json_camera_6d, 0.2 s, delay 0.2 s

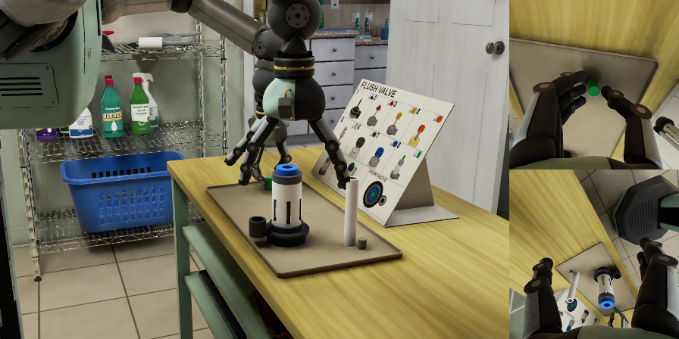R 60 4 887, 2 96 29, -99 -2 13, 126, tips 0 -75 145, 23 74 146, 0 74 147, -23 103 129. L 34 15 1427, 1 96 29, 92 -12 37, 22, tips 0 20 145, 23 -19 147, 0 -20 147, -23 -19 147. Base. Camera 469, -1 -96 -29
{"right": {"position": [0.060, 0.004, 0.887], "rotation": [-0.128, 0.287, -0.949, -0.992, -0.022, 0.127], "gripper": 0.126, "thumb": [0.000, -0.075, 0.145], "index": [0.023, 0.074, 0.146], "middle": [0.000, 0.074, 0.147], "ring": [-0.023, 0.103, 0.129]}, "left": {"position": [0.034, 0.015, 1.427], "rotation": [-0.389, -0.268, 0.881, 0.921, -0.119, 0.370], "gripper": 0.022, "thumb": [0.000, 0.020, 0.145], "index": [0.023, -0.019, 0.147], "middle": [0.000, -0.020, 0.147], "ring": [-0.023, -0.019, 0.147]}, "base": [0.000, 0.000, 0.000]}

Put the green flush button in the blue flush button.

{"right": {"position": [0.060, 0.004, 0.886], "rotation": [-0.128, 0.288, -0.949, -0.992, -0.022, 0.126], "gripper": 0.126, "thumb": [0.000, -0.076, 0.145], "index": [0.023, 0.074, 0.146], "middle": [0.000, 0.074, 0.147], "ring": [-0.023, 0.103, 0.129]}, "left": {"position": [0.034, 0.014, 1.427], "rotation": [-0.389, -0.268, 0.881, 0.921, -0.121, 0.370], "gripper": 0.014, "thumb": [0.000, 0.013, 0.143], "index": [0.023, -0.016, 0.146], "middle": [0.000, -0.015, 0.146], "ring": [-0.023, -0.016, 0.146]}, "base": [0.000, 0.000, 0.000]}
